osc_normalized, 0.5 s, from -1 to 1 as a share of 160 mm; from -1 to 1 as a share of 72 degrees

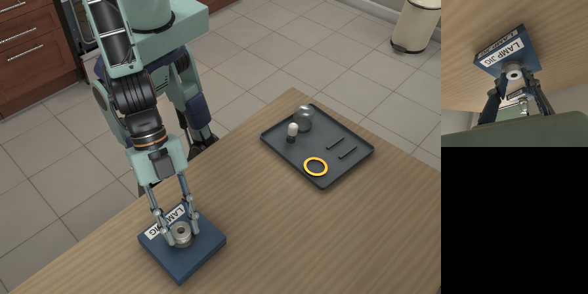R 520 -322 66, 51 -16 -85, 29 96 0, 39. Base. Camera 842 -527 729, -47 46 -75, 71 71 -1

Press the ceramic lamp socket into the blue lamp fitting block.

[-0.004, -0.001, -0.043, 0.000, 0.000, 0.000, 0.58, 0.000, 0.000, 0.000]
